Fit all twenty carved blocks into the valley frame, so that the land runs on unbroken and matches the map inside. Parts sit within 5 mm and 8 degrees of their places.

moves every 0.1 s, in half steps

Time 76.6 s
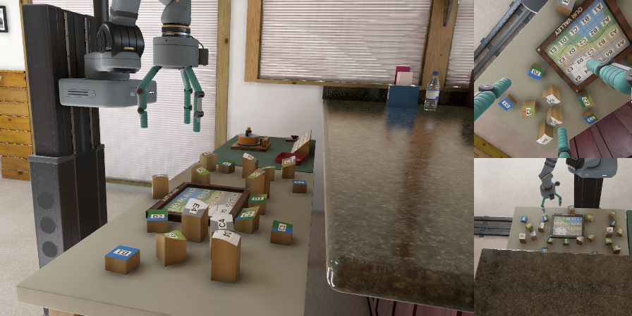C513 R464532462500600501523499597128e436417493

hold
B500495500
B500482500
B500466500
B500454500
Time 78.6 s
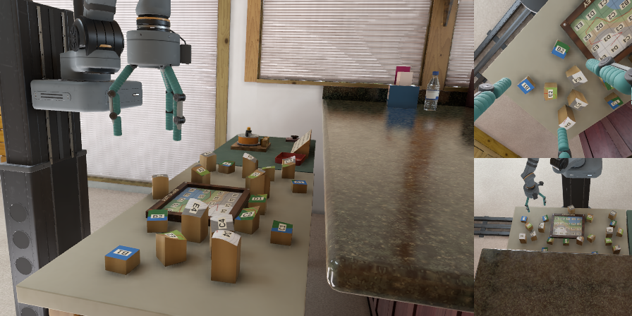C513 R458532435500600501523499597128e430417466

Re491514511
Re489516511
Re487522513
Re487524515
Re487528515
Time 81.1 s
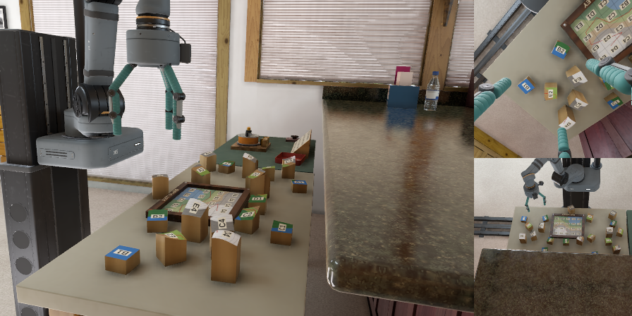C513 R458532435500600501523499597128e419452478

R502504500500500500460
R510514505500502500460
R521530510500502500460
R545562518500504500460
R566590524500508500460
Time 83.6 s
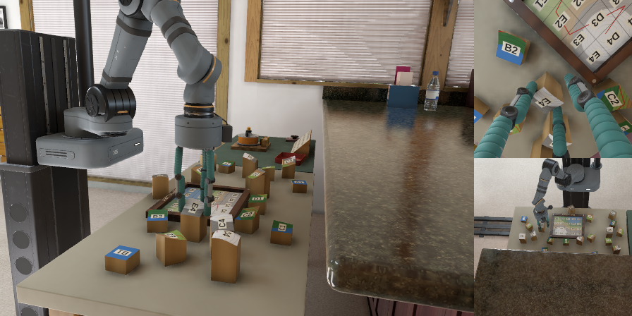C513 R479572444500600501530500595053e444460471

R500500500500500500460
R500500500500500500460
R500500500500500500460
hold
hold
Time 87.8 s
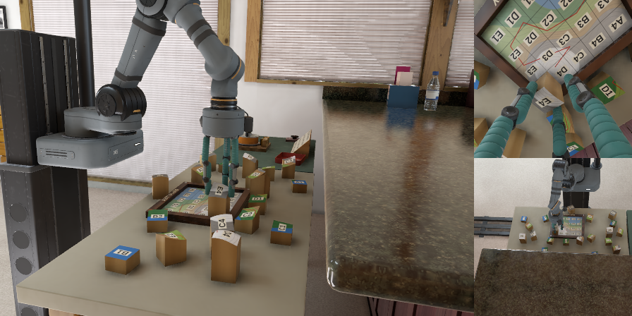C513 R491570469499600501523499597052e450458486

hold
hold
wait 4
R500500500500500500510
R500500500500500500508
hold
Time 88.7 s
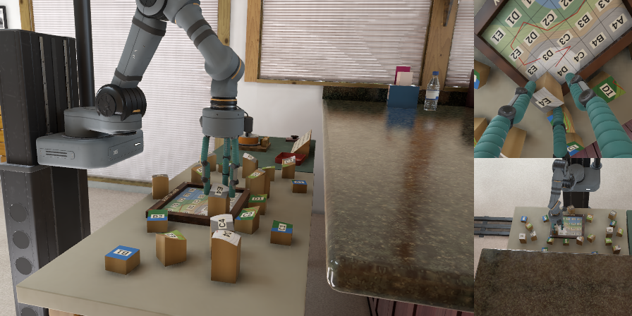C513 R491570469500600501523499597060e450458486

hold
hold
hold
R500486500
R500470500
R500454502
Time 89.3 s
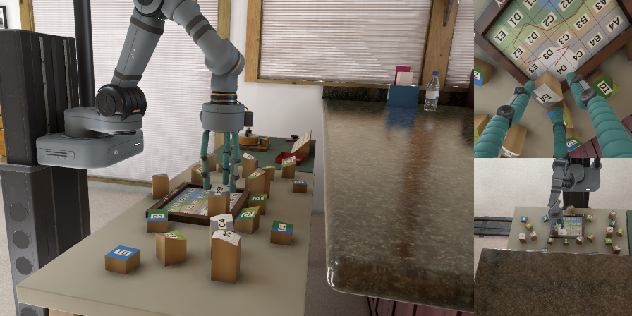C513 R491566469500600501523499597060e448457487

R503448508500502500500
R518464528500504500500
R536486549500508500506
R555498577500514502500
R567500598500518502500
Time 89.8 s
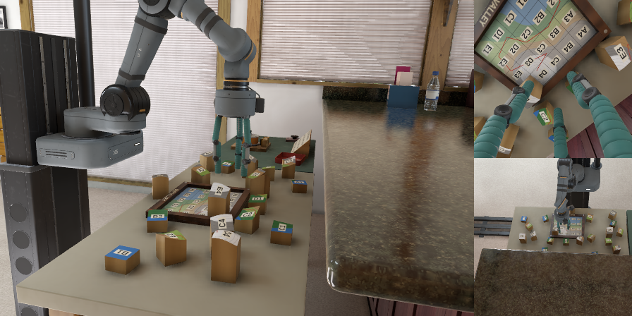C513 R500560482499600501531500595066e449456494

R574502613500518500500
R576502613500520500500
R569502603500518498500
R560504590500516498500
R541504562500510498500
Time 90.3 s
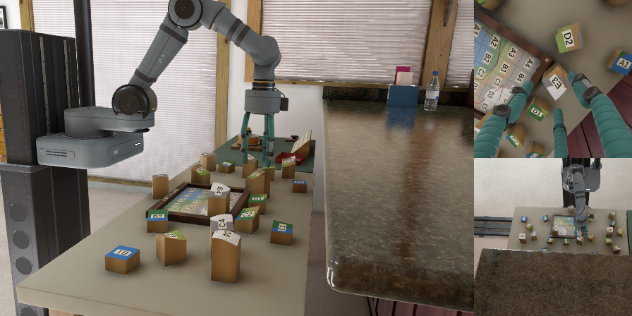C513 R517560509499600500546501589066e464461509

R525504534500506498500
R511502513
hold
hold
R500520498502502500500
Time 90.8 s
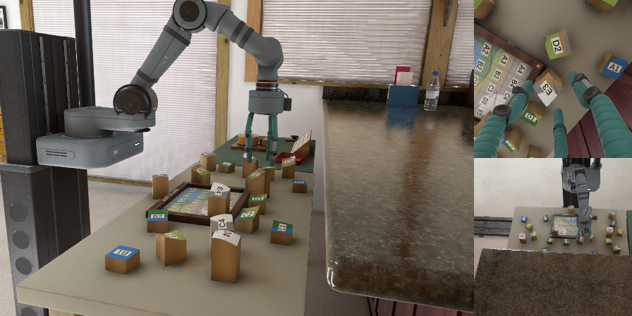C513 R519562512499600500548500588066e467462512

R502540498
R504554498
R502556500
R498544500
R500526500500500498460
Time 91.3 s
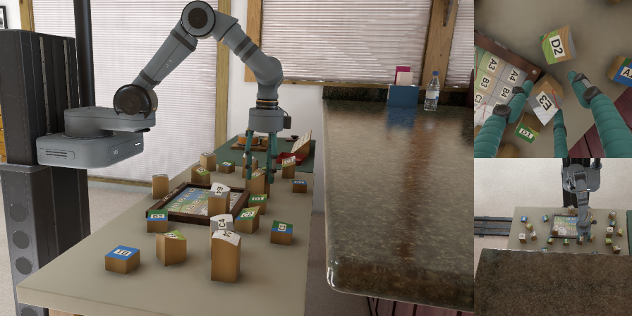C513 R520574512499600500549500587066e472466512

R500512500500500498460
R500506500500500500460
R500502500500500500460
R498502500500500500460
R500502500500500500460
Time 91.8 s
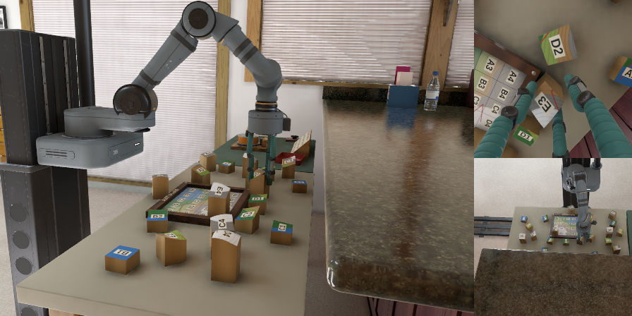C513 R520575512500600500549500587053e472466512

R500502500502500500460
hold
hold
hold
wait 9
R500488500
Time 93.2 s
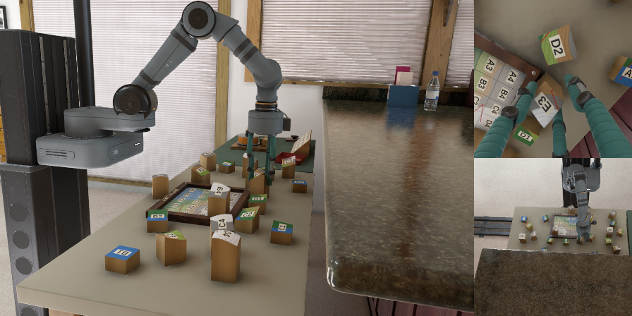C513 R520575512500600501548499587052e472466512

R498470498500498500500
R493440493500492500500
R483416486500482500500
R465406469500462500500
R444412453500442502500
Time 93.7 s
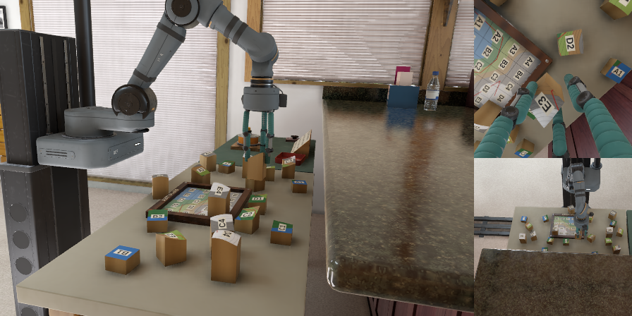C513 R514556507501600501529499596052e462460509

R427436437500424502500
R418464430500412502500
R414486426500406504500
R414496426498406504500
R414500426498408502500
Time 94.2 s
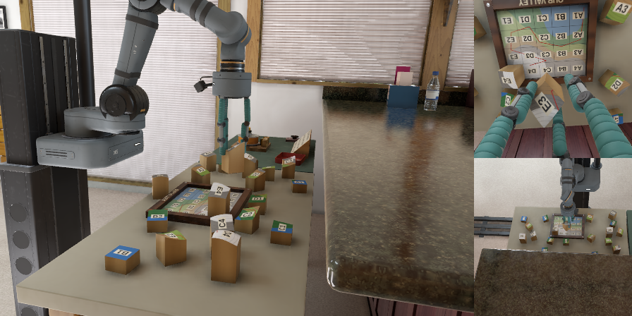C513 R493549488500600501449499586052e441453498

R414500426500408502500
R416500428500410502500
R422502433500416502500
R438512448500432502500
R457528464500452502500
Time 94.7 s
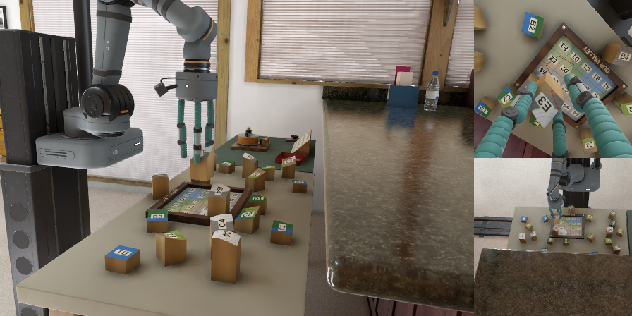C513 R473551471499600502405499530052e424451488

R478556480498474502500
R491574493498488500500
R498564500
R500540500
R500516500
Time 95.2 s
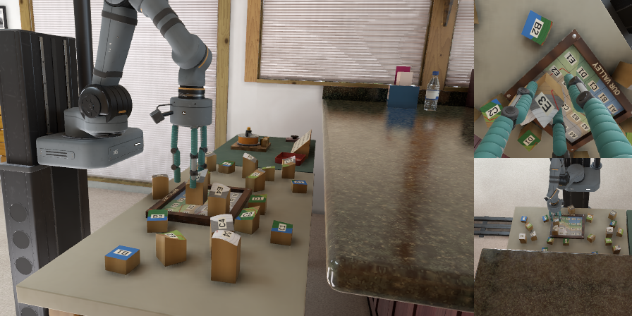C513 R471565469499600501402499521052e430453484

R500504500
hold
hold
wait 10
R508504497500502502500
R514508495500504502500
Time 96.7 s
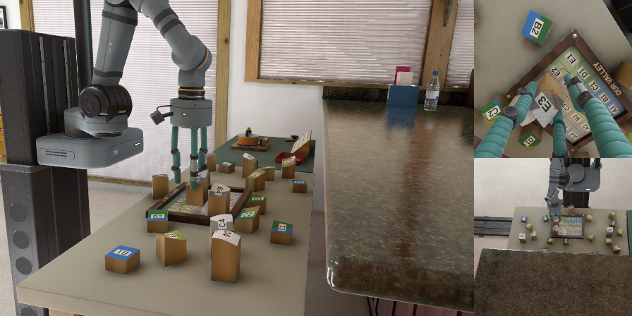C513 R472566469499600501403498522052e431453484

R514510495
R510510497
R506514499
R504520498
R502524498
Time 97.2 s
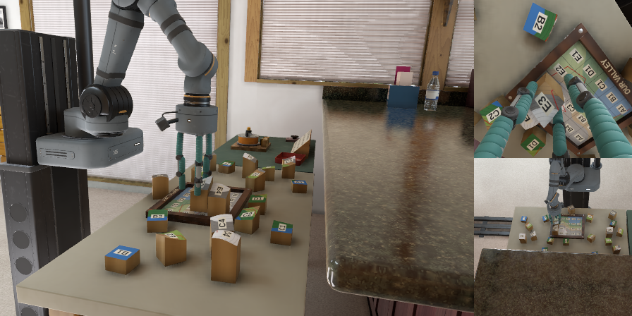C513 R474570468498600501403498523052e437455482

R502522496
R502516496
R502508498
R500504500
hold
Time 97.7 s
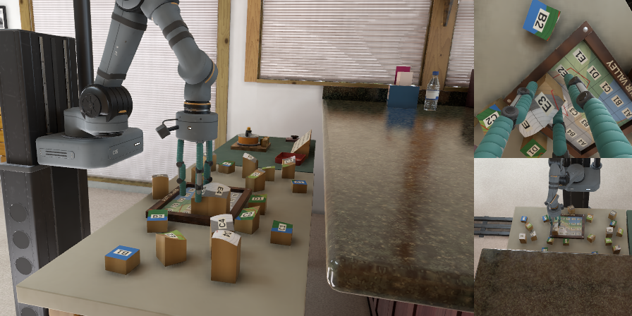C513 R475573468499600501403499523052e439456481

hold
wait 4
R500504500500500500510
R500504500500500500508
hold
R500500500
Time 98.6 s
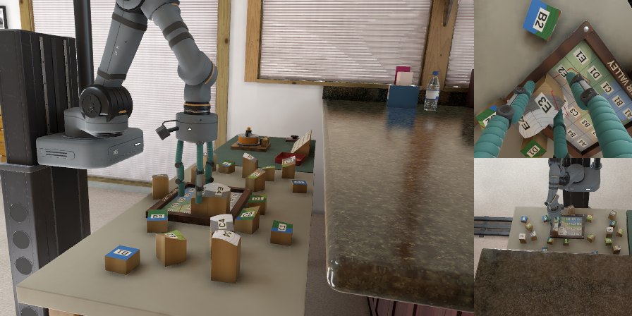C513 R475574468499600501403499524060e439456481

hold
hold
R500486500
R500468500
R500444498500502500500
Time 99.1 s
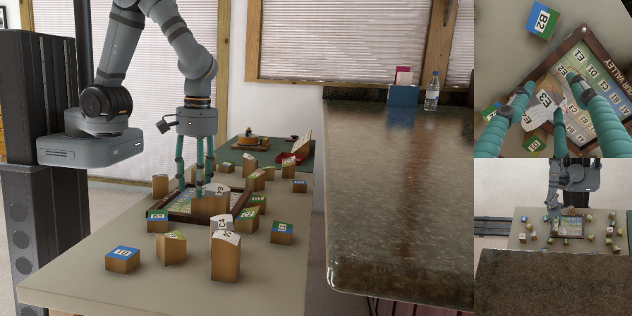C513 R475569468499600501403499524060e436455482

R500432496500506500500
R499446484500522500500
R499472468500540500506
R499490450500564500500
R496498437500582502500
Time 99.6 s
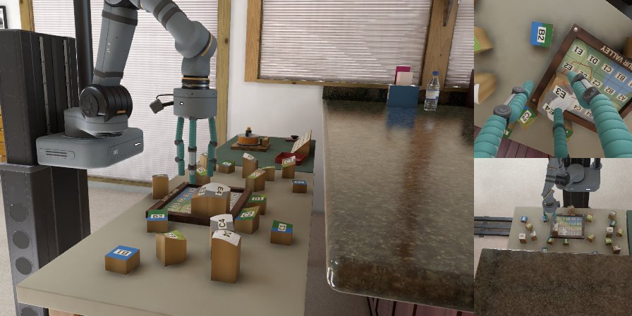C513 R475559459499600501419499558066e431453482

R494500429500590502500
R497502427500592500500
R497502427498594500500
R495500427498594500500
R495500427498594500500
